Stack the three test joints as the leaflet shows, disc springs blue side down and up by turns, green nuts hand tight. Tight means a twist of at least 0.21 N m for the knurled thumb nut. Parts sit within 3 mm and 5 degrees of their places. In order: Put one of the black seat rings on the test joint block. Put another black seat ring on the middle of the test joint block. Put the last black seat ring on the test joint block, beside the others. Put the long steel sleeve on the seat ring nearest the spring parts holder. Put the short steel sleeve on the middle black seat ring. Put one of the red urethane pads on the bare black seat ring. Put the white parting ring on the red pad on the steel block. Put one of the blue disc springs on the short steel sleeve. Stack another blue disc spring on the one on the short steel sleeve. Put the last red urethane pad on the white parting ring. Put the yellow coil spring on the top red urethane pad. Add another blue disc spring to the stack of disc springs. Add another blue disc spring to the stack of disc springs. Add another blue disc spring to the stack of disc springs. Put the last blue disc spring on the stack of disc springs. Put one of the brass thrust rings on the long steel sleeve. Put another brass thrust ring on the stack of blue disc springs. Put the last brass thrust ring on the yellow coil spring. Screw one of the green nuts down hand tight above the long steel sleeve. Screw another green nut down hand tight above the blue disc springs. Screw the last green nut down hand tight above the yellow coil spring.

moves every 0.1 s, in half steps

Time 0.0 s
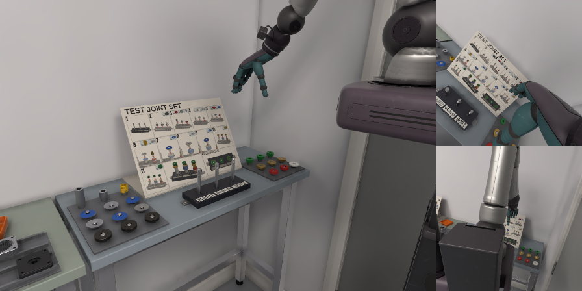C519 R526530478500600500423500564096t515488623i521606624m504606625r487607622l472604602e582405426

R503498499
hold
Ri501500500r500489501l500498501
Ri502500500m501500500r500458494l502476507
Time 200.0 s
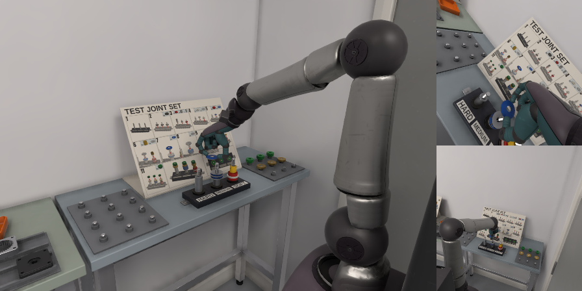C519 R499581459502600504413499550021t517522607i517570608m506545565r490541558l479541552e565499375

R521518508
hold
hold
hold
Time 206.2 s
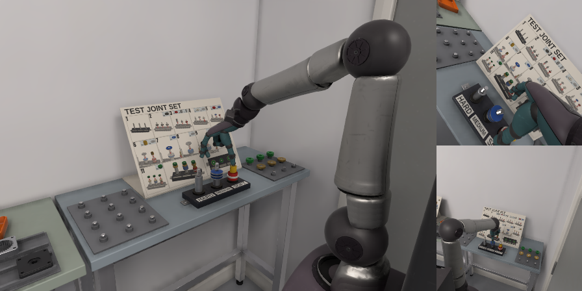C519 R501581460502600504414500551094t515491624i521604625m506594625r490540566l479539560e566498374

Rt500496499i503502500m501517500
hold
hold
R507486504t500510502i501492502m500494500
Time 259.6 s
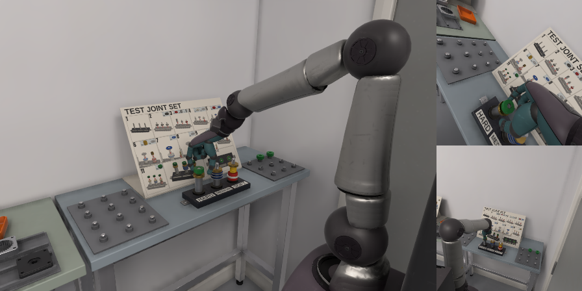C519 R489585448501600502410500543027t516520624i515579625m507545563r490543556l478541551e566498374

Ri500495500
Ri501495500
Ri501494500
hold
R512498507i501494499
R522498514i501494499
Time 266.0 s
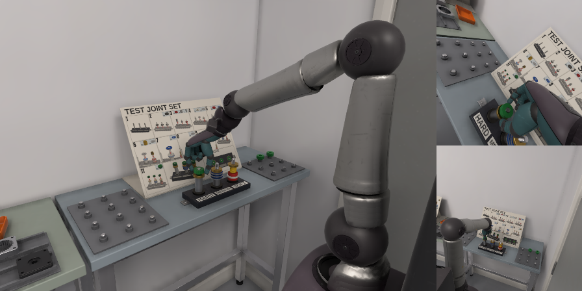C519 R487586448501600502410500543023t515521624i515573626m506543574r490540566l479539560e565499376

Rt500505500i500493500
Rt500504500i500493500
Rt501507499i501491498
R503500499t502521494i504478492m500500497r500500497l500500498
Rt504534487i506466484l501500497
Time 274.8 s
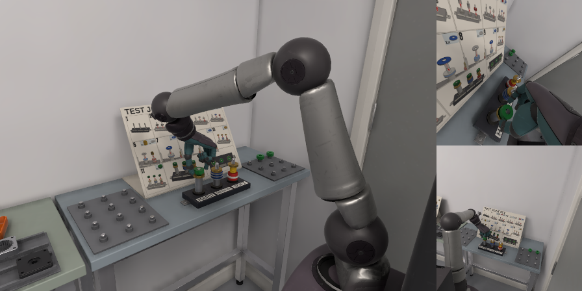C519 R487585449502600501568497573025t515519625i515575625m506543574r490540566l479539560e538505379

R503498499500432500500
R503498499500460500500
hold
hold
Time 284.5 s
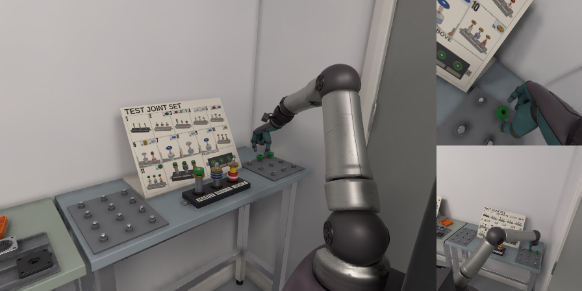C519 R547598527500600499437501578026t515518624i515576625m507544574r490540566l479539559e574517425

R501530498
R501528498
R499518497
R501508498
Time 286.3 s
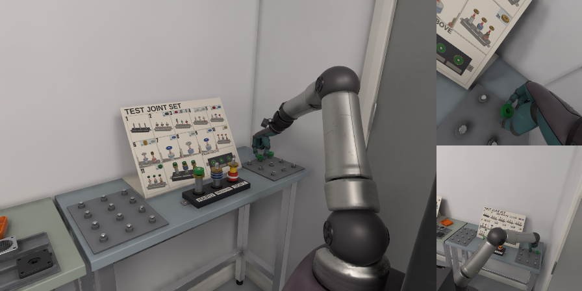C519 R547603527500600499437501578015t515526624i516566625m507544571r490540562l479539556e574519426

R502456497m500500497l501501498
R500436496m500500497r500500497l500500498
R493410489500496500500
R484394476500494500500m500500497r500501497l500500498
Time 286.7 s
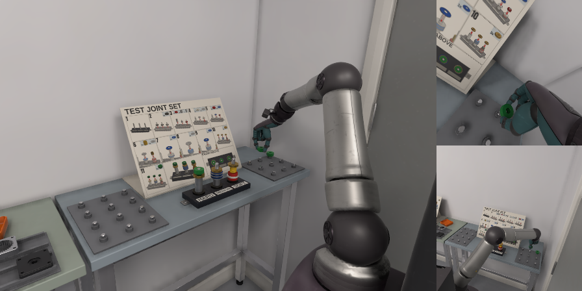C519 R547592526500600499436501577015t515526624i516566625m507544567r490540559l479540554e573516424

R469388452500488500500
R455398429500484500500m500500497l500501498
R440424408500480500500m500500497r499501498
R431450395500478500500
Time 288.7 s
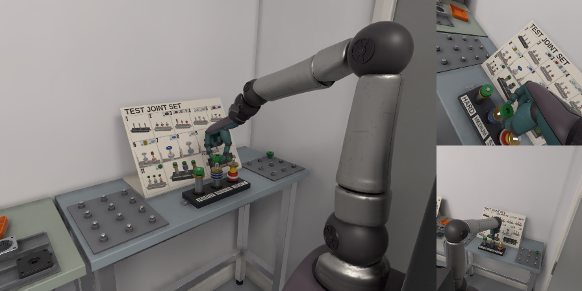C519 R501579459501600500410501543015t515526624i516566625m507545562r490543556l478542550e570499379

hold
hold
hold
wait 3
R502500501
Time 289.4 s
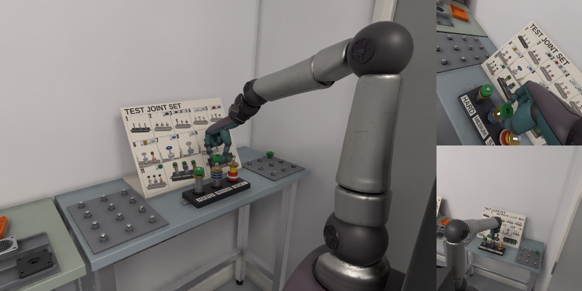C519 R501579459501600500410501543015t516526625i515566625m507545562r490543556l478542550e570499379

R502504501
R501508503
R502512501
R500512500
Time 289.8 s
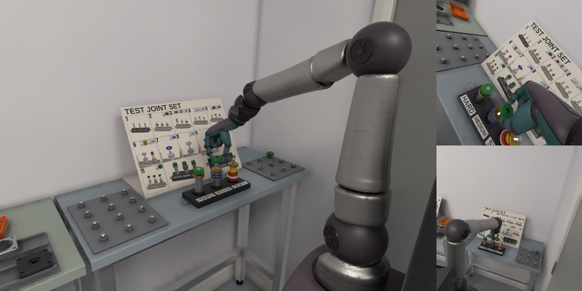C519 R501580460501600500410501543015t516526625i515566625m507545562r490543556l478542550e569499379

R501514498
R501512498
R503512499
R503512499t500512497
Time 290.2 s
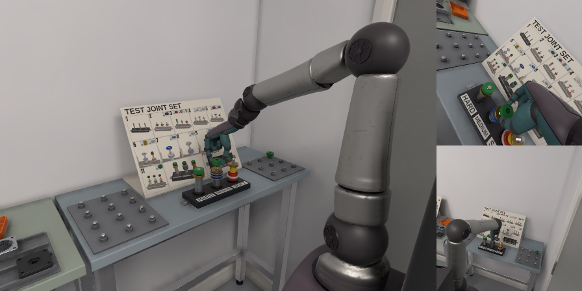C519 R501582460501600500410501543015t516526625i515566625m507545562r490543556l478542550e569499380

R503512499
R503510499
hold
hold
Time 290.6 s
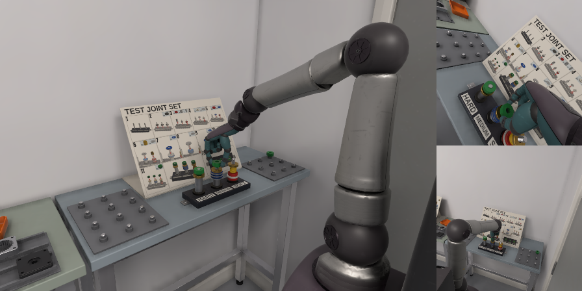C519 R501584460501600500410500543015t516526625i515566625m507545562r490543556l478542550e569499381

R520504506t499508498i501490498
R537504509t500503499i501497499
R551504509t500498500i500501500
R554504504t499494501i500500499
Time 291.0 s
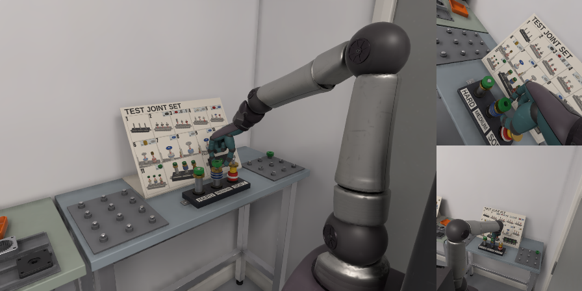C519 R506584461500600500410500544018t516527624i514575626m507545562r490543556l478542550e570499380

R547502489t500492501i501499499
R537502476t500494500i502498499m500499505r500498504l500499503
R522500465t499497500i502496500m500499506
R508500458i502494500m499501507r500498507l501498506
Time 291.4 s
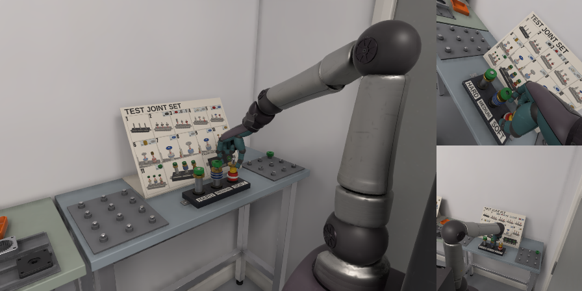C519 R512584459500600501411500545025t516520625i514576625m507544567r490541559l478541553e571498376

R490500456m499500506r500500504l501499503
R475502458i502498500m500500502r500500504
R465504473i502503500m500500502r500500502l500500502
R460504489i501506501m500500502r500500502
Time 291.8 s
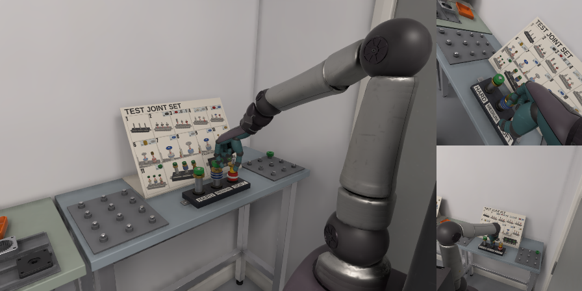C519 R508584453500600500410500544020t515520625i517565624m506544571r490541564l478539557e571498371

R461504509i500509501r500500502
R467502522i499511501m500500502l500500502
R480500535i499511501r500499501
R493500541i498510501m500500501
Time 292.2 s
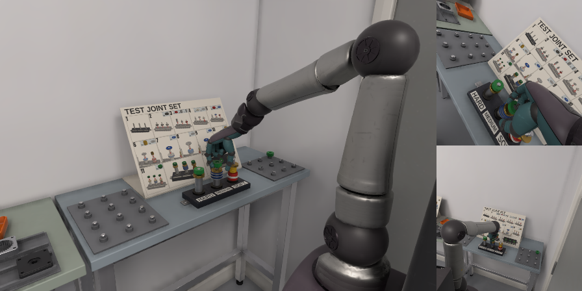C519 R503585455501600500410501543024t515520625i517575625m506544574r490541566l478539559e570498376

R511500542i498508501l501500501
R524500534i498502500
R532498520i498499500
R538498507i499496500
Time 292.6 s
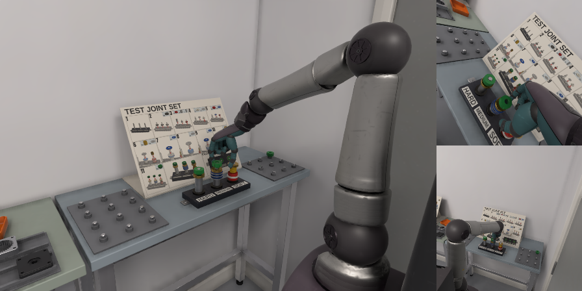C519 R506585461501600500410501543027t515520625i514580626m506544574r490540566l479539560e570499380

R539500491i499495500
R533500478i500493500
R521500466i501492500
R508500458i502490499
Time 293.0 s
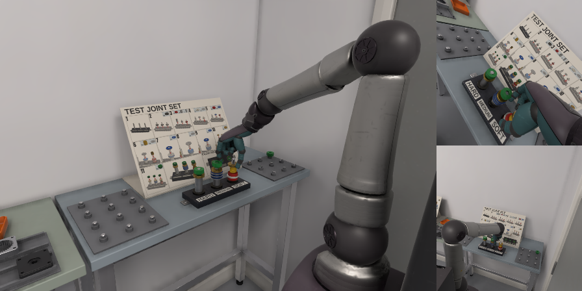C519 R512585459500600501411500545027t515520625i513580626m506544574r490540566l479539560e570498376

R491502454i502489499
R474502455i502491499
R463502472
R459502490i501504501
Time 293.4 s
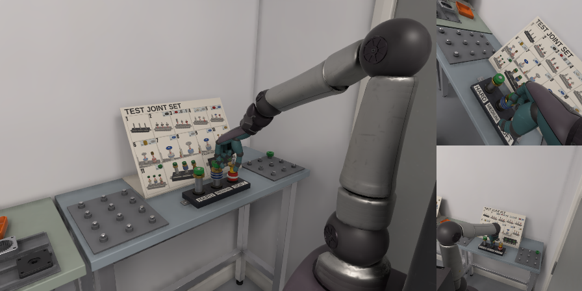C519 R508585453500600500410500544019t515520625i516564624m506544574r490540566l479539560e571498371

R461502509i500507501
R466502521i500510502
R479502534i499513502
R493500541i498513502
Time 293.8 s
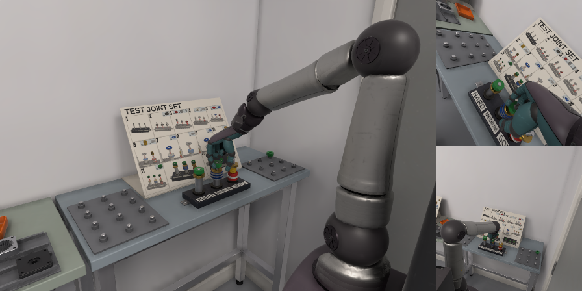C519 R503585454501600499409501542020t515520625i518567625m506544574r490540566l479539560e570498376

R510498544i498515501
R525500542i496508500
R534500524
R538498507i498498500
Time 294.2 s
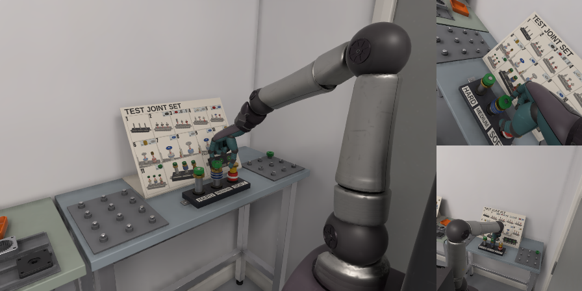C519 R507585461501600500410501543027t515520625i514580626m506544574r490540566l479539560e570499380

R537498490i500496500
R530498479i501494500
R520500468i502491500
R507500459i502489500
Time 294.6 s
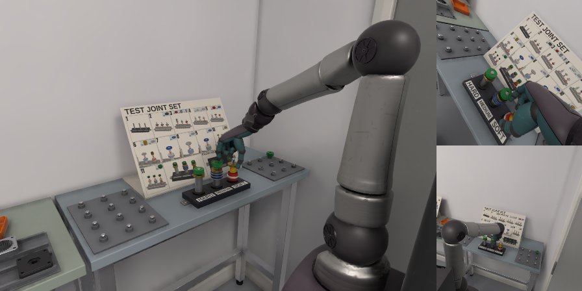C519 R512585459500600501411500545027t515520625i513579626m506544574r490540566l479539560e570498376

R490500456i503489499
R474502455i503491499
R463502472
R461502490i500504501
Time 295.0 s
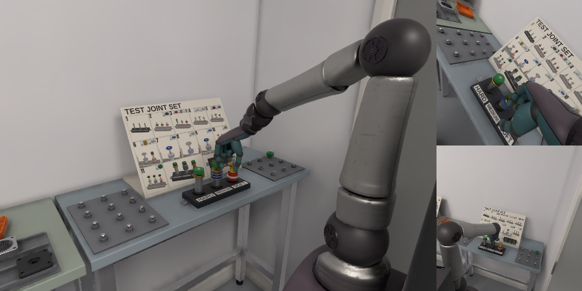C519 R508585453500600500410500544019t515520625i516564624m506544574r490540566l479539560e571498371

R462502507i500507501
R468502520i499509502
R479500534i498512502
R489500540i498512502
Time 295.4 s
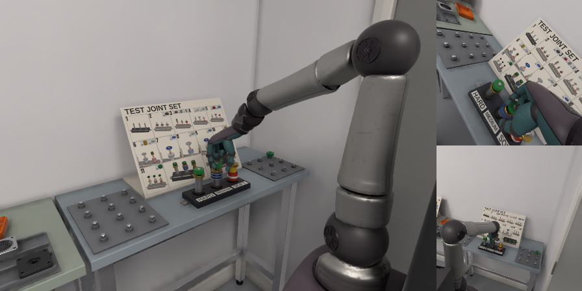C519 R503585454501600499409501542020t515520625i518567625m506544574r490540566l479539560e570498376

R499500535i498513501
R505500527i498508500
Ri497502499
R502498501i498498500
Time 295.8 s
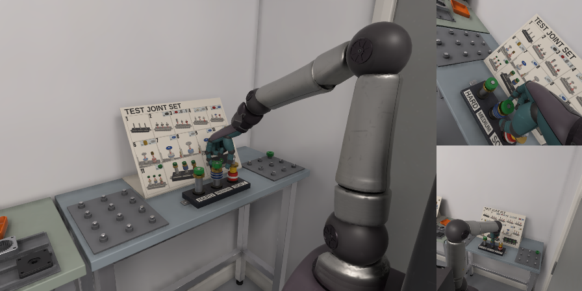C519 R503585459501600500410501543027t515520625i514579625m506544574r490540566l479539560e570499380

Ri500495500
Ri501495500
Ri501495500
Ri501495500
R502500497i501494500
Ri501494499
Ri501493499
hold
Ri501492499
R502498497
Ri501491499
R506498502
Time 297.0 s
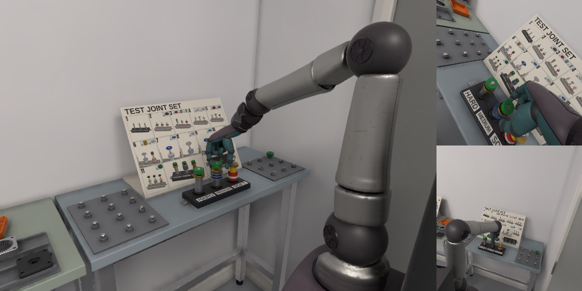C519 R503585459501600500410500544025t515520625i515576626m506544574r490540566l479539560e570499379

R517500511i501490499
R529500514i501490498
R540500511
R543500499i501488498
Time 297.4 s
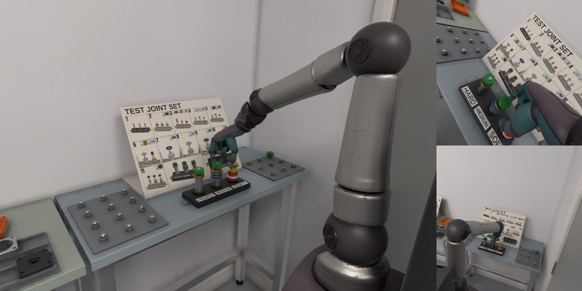C519 R507585461500600500410500544026t515520625i514577625m506544574r490540566l479539560e570499380

R540500482
R529498469i502487498
R515498457i502489498
R500498460i501496500
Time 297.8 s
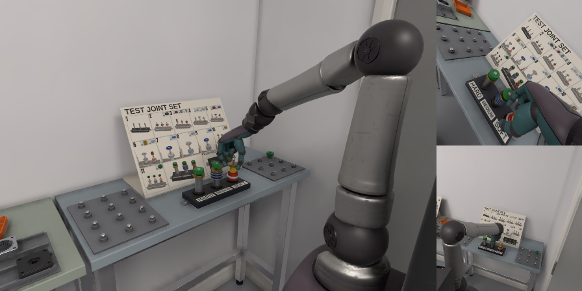C519 R511585456501600500410500544019t515520625i516564623m506544574r490540566l479539560e571498375

R485500464i500504501
R476500475i499508502
R466500486i499509502
R464500501i499511502
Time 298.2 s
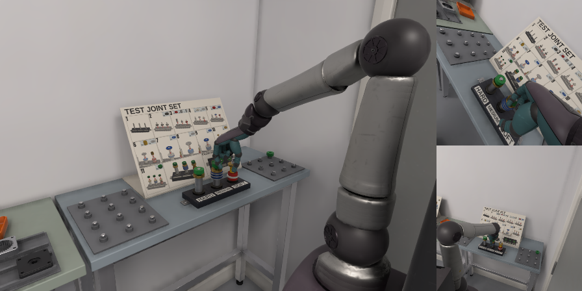C519 R508585452500600500410500544020t515520625i516566624m506544574r490540566l479539560e571498372

R464500515i499511501
R475500529i499512501
R487500539
R504500543i498508500
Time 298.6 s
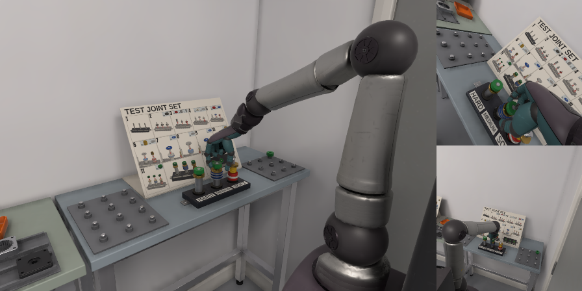C519 R503585456501600500410501543026t515520625i516578626m506544574r490540566l479539560e570498377

R518500540
R530498528i499500500
R536498514i500497500
R539498499i501494500
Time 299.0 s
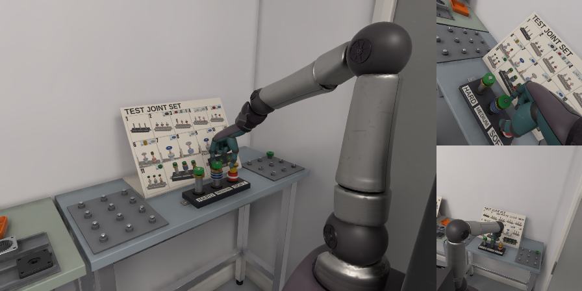C519 R507585461500600500410500543027t515520625i514581626m506544574r490540566l479539560e570499380

R536500485i501492500
R527500472i501490500
R516500460i502488499
R500500455i503487499
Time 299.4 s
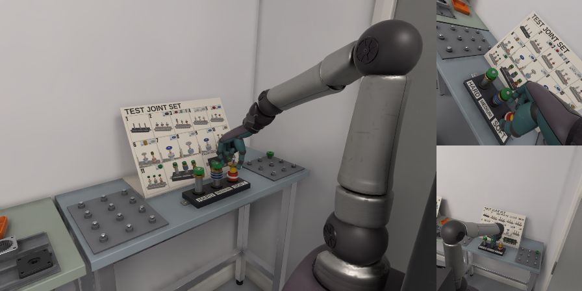C519 R512585458501600500411500545024t515520625i514573625m506544574r490540566l479539560e571498375

R483500456i503490499
R471500467
R464500482i501501500
R462500500i500504501
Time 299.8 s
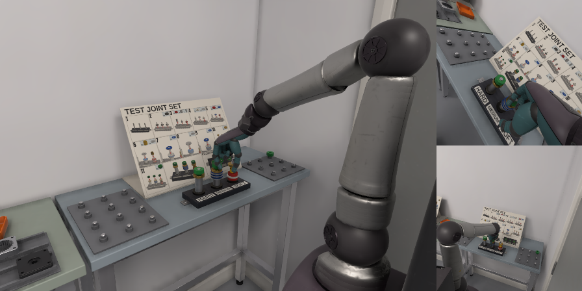C519 R507585452501600500410501544020t515520625i517566624m506544574r490540566l479539560e571498372

R465500514i499505501
R476500527i499507501
R488500537i498509501
R502498542i498510501
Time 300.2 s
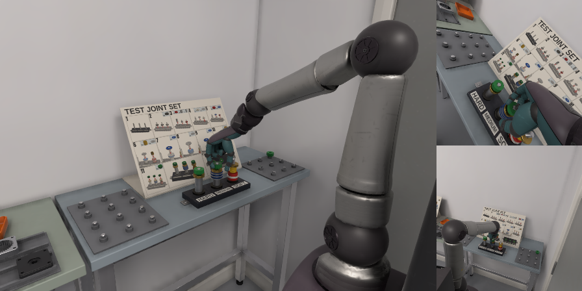C519 R502585455501600499409501542022t515520625i517571625m506544574r490540566l479539560e570498377

R520498543i497509501e505502529
R532500532i497503500e506502516
R540498518i498499499
R541498502i499496499
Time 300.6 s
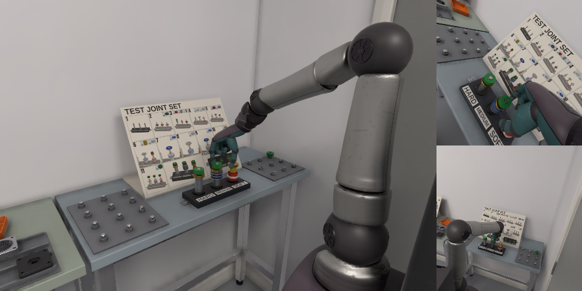C519 R506585461501600500410501543027t515520625i514580626m506544574r490540566l479539560e571499380

R537498486i500494499
R533500466i501492500
R530500445i502490500
R510500435i502491500
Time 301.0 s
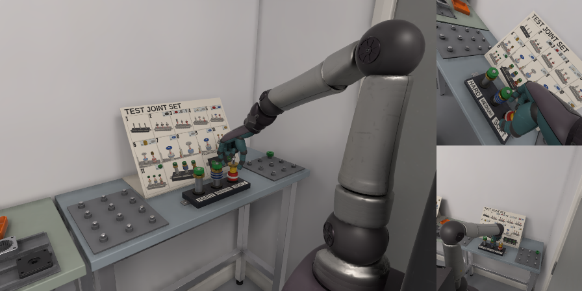C519 R513585456500600500410500545024t515520625i514575625m506544574r490540566l479539560e571498374

R470500431i502490499
R443500464i501498500
R428500502i500501500
R440500535i500503501
